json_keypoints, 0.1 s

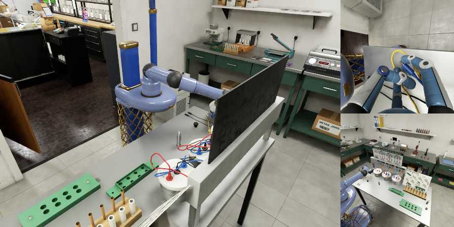R 465 193 20, -50 32 -81, 67 -44 -59, 30, tips 0 28 102, 17 9 146, -19 10 147. Base. Camera 1104 -984 794, -56 65 -51, 75 66 2
{"arm": {"points": [524.7, 153.8, 116.6, 448.3, 203.8, 34.8, 482.1, 181.7, 5.1], "thumb": [0.0, 28.3, 102.1], "index": [16.8, 9.0, 146.0], "middle": [-19.1, 10.4, 146.5]}, "base": [0.0, 0.0, 0.000]}

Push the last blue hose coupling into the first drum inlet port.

{"arm": {"points": [524.5, 154.1, 114.7, 447.6, 204.4, 33.4, 482.3, 181.7, 2.8], "thumb": [0.0, 28.2, 102.1], "index": [17.7, 10.6, 146.4], "middle": [-16.9, 14.3, 148.7]}}
